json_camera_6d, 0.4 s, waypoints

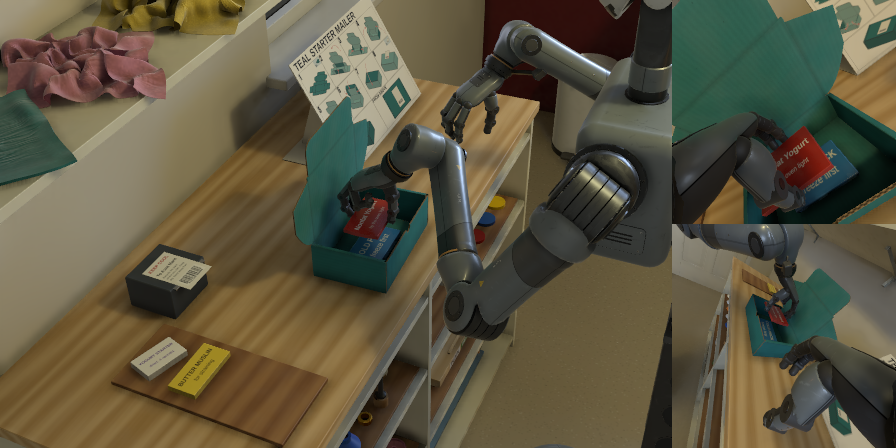R 298 -202 2066, -3 82 58, -89 24 -38, 63, tips 17 7 124, 27 86 125, 6 87 124, -16 87 121. L 73 -24 1933, 3 80 59, 91 22 -35, 70, tips 16 -4 124, 28 -91 125, 6 -90 124, -13 -42 57. Base. Camera 1248, -5 -80 -60
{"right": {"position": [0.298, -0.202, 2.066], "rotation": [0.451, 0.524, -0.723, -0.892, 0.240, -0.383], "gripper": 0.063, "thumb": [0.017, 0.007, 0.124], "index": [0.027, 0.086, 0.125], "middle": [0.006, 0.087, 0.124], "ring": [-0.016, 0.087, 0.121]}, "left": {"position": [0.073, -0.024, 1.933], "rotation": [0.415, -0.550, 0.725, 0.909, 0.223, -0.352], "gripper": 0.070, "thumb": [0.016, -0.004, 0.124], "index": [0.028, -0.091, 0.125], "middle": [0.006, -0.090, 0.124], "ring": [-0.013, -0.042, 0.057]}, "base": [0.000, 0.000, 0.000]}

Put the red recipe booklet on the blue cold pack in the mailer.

{"right": {"position": [0.298, -0.202, 2.065], "rotation": [0.451, 0.523, -0.723, -0.892, 0.240, -0.383], "gripper": 0.064, "thumb": [0.017, 0.007, 0.124], "index": [0.027, 0.087, 0.125], "middle": [0.006, 0.087, 0.124], "ring": [-0.016, 0.087, 0.121]}, "left": {"position": [0.080, 0.024, 1.983], "rotation": [0.414, -0.556, 0.721, 0.910, 0.227, -0.348], "gripper": 0.055, "thumb": [0.017, -0.018, 0.124], "index": [0.028, -0.085, 0.125], "middle": [0.006, -0.084, 0.124], "ring": [-0.013, -0.041, 0.057]}, "base": [0.000, 0.000, 0.000]}
